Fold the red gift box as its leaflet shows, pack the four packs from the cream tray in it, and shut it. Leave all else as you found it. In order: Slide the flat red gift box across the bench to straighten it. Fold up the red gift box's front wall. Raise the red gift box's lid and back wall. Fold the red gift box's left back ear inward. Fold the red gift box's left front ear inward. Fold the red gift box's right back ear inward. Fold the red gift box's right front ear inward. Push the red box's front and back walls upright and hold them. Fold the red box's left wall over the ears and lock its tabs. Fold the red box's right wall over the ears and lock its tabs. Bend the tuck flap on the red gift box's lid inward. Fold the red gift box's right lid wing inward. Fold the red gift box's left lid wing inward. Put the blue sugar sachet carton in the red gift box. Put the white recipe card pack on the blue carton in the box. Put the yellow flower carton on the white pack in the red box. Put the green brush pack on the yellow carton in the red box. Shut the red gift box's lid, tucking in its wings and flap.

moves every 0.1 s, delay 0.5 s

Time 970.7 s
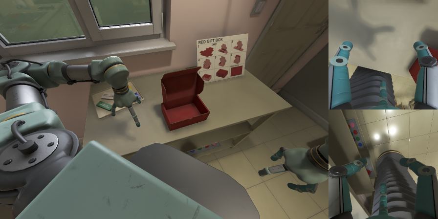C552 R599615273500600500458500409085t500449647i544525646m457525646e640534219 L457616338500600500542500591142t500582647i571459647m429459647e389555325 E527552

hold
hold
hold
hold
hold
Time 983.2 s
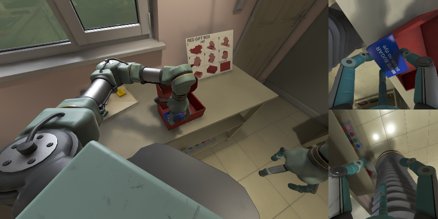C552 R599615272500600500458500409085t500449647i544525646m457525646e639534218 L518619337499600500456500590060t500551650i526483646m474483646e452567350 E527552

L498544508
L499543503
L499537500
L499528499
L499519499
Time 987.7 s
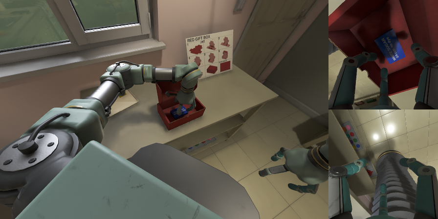C552 R599615272500600500458500409085t500449647i544525646m457525646e639534218 L525626352500600500456500590070t500576646i524489645m476489645e455568350 E527552

L416499466499501500500
L413499482499504500500
L412500500499506501500
L414499518500508501500
L416500531500509501500
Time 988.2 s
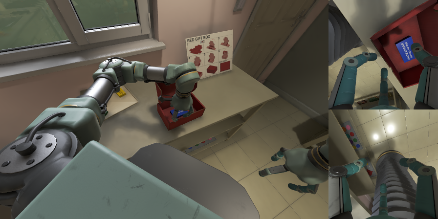C552 R599615272500600500458500409085t500449647i544525646m457525646e639534218 L513619333500600501456499590070t500576646i524489645m476489645e442568350 E527552

L418499538500510500500
L418499542500510500500
L418499543500510500500
L418499543500510501500
L418499543501510501500
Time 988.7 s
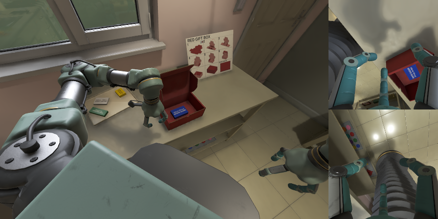C552 R599615272500600500458500409085t500449647i544525646m457525646e639534219 L481619330500600500462500592070t500576646i524489645m476489645e408564339 E527552

L418499543501510501500
L418499543501510500500
L419499543501511500500
L419499543501511500500
L419499543501511501500
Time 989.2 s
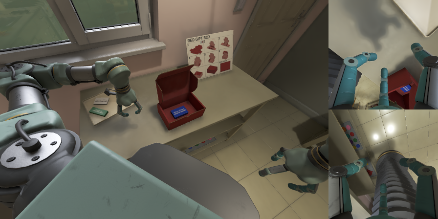C552 R599615272500600500458500409085t500449647i544525646m457525646e640534219 L451620346500600499474501597070t500576646i524489645m476489645e384555320 E527552

L420500542501510501500
L425503540501510501500
L438513532500508501500
L455524522500506501500
L474527512
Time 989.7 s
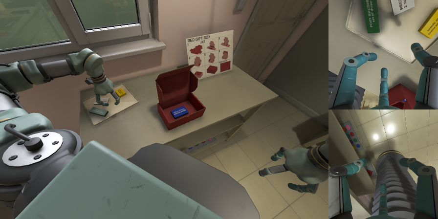C552 R599615272500600500458500409085t500449647i544525646m457525646e640534219 L420620363501600500487500599070t500576646i524489645m476489645e376550309 E527552

L487525505
L495515501
L499507499501500500500
hold
hold
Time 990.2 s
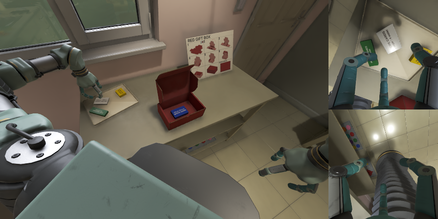C552 R599615272500600500458500409085t500449647i544525646m457525646e640534219 L396624376500600499498501600070t500576646i524489645m476489645e377552310 E527552

L501499499
hold
hold
hold
L501498499
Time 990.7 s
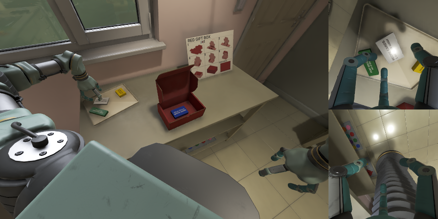C552 R599615272500600500458500409085t500449647i544525646m457525646e640534219 L394630377500600500499500600070t500576646i524489645m476489645e377553311 E527552

L502498498
hold
hold
L501498499
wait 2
Li502496501m498496501
hold
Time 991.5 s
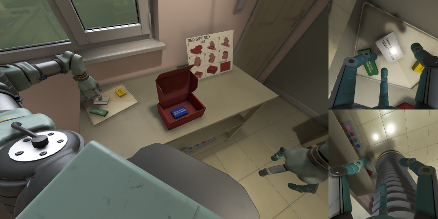C552 R599615272500600500458500409085t500449647i544525646m457525646e640534219 L394630377500600500499500600070t500576646i524489645m476489645e377553311 E527552

Lm498496501
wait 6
L500506498
L500513498
L500519498
L500520498
L499519498
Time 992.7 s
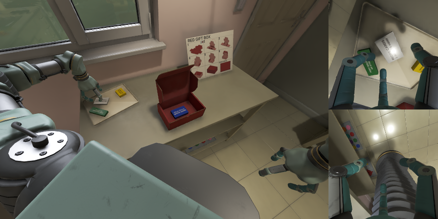C552 R599615272500600500458500409085t500449647i544525646m457525646e640534219 L394630377500600500499500600074t500576646i526485646m474485646e377553311 E527552

L500517498
L500515498
L500513499
L500509499
hold
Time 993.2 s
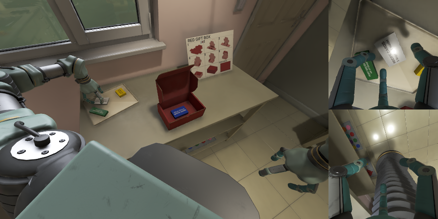C552 R599615272500600500458500409085t500449647i544525646m457525646e640534219 L394636377500600500499500600074t500576646i526485646m474485646e378554312 E527552

hold
hold
hold
Lt500490502
hold
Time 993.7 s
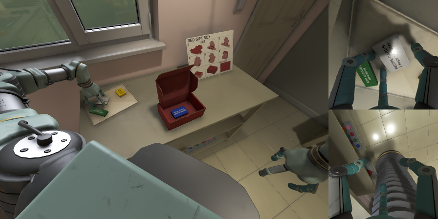C552 R599615272500600500458500409085t500449647i544525646m457525646e640534219 L394642377500600500499500600074t500576646i526485646m474485646e379556313 E527552

Lt500490502
Lt500490502
Lt500490501
Lt500490501
Lt500490501
L501499498t500489500
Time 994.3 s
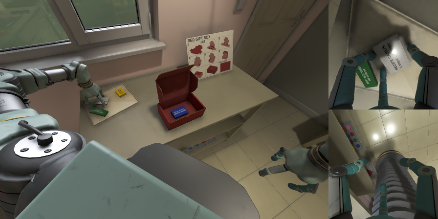C552 R599615272500600500458500409085t500449647i544525646m457525646e640534219 L394642377500600500499500600068t500566648i526485646m474485646e379556313 E527552

Lt500489500i501501501m499502501
Lt500489500m499504501
Lt500489500i502505501m500506501
Lt500489499i501505500m501506500
L500499499t500488499i500506499
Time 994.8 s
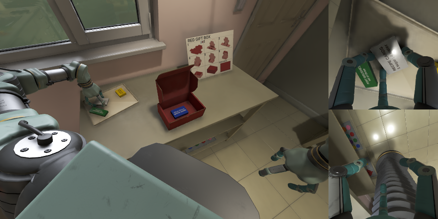C552 R599615272500600500458500409085t500449647i544525646m457525646e640534219 L394642377500600500498500600061t500554650i526483646m474483646e379556313 E527552

Li499506498m501506498
L500497499
L500489499
L501478498
L503466497
L509458493
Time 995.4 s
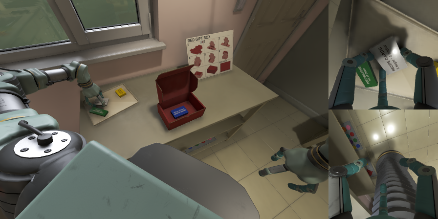C552 R599615272500600500458500409085t500449647i544525646m457525646e640534219 L394642377500600500498500600060t500552650i526483647m474483647e379556313 E527552

L518452485
L530450477
L546457469500498500500
L559467463500495500500
L569479459500492500500
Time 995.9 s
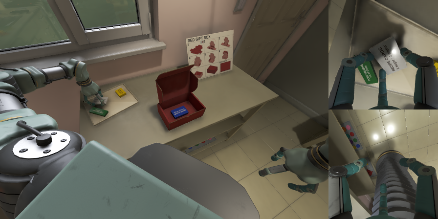C552 R599615272500600500458500409085t500449647i544525646m457525646e640534219 L394636377500600500499500600060t500552650i526483646m474483647e378553311 E527552

L576488457500490500500
L579495456500489500500
L581498456500489499500
L581498456499489499500e523514534
L581498456499489499500e531516540
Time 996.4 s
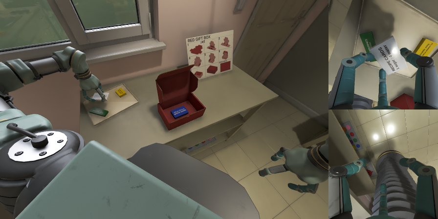C552 R599615272500600500458500409085t500449647i544525646m457525646e640534219 L409621368500600500496500600060t500552650i526483646m474483647e375549307 E527552

L581498456500488500500e540517547
L581498455500488500500
L581499455500488500500
L581498456500489499500
L581499456500489499500
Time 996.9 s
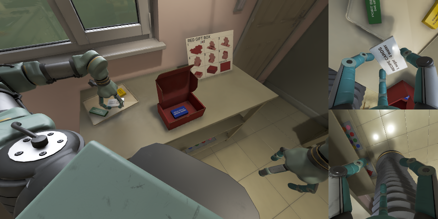C552 R599615272500600500458500409085t500449647i544525646m457525646e640534219 L438619352500600500482500598060t500552650i526483646m474483647e381554316 E527552

L581498459500489499500
L583499468500490499500
L584498481500491500500
L584498500
L582498517
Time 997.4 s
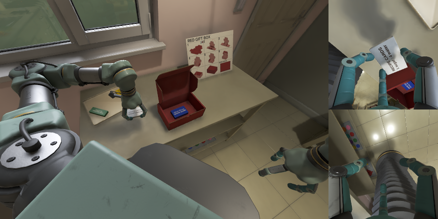C552 R599615272500600500458500409085t500449647i544525646m457525646e640534219 L469619336499600500468499595060t500552650i526483646m474483647e402562336 E527552

L578499529
L573499537500499499500
L558501543
L541503549
L522508551
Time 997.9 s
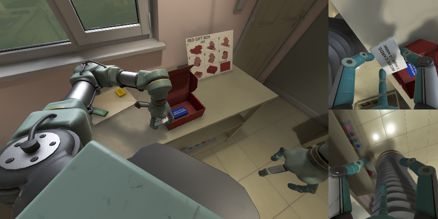C552 R599615272500600500458500409085t500449647i544525646m457525646e639534219 L500619328499600500457499590060t500552650i526483646m474483647e437569349 E527552

L509514549
L502525536
L499534521
L498538508
L498535502
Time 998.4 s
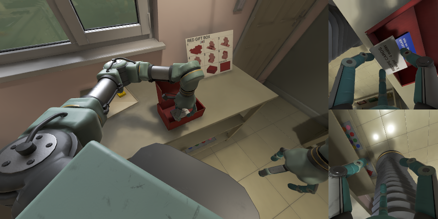C552 R599615272500600500458500409085t500449647i544525646m457525646e639534219 L523620341499600500456500590060t500552650i526483646m474483647e454567350 E527552

L499527500
L499519500
L499512499
hold
hold
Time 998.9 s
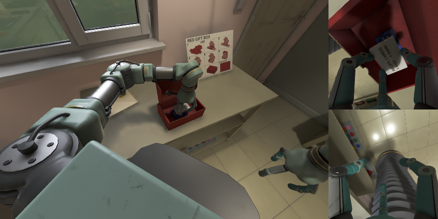C552 R599615272500600500458500409085t500449647i544525646m457525646e639534218 L526629354500600500456500590060t500552650i526483646m474483647e456571349 E527552

hold
hold
hold
hold
L497499500
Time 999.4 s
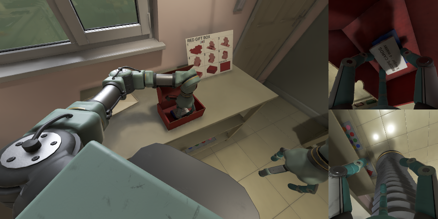C552 R599615272500600500458500409085t500449647i544525646m457525646e639534218 L526637354500600500456500590060t500552650i526483646m474483647e455576348 E527552

hold
L497500500
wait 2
Lt500509499
hold
Lt500509499
Lt500509499
Lt500509499
Lt500509498
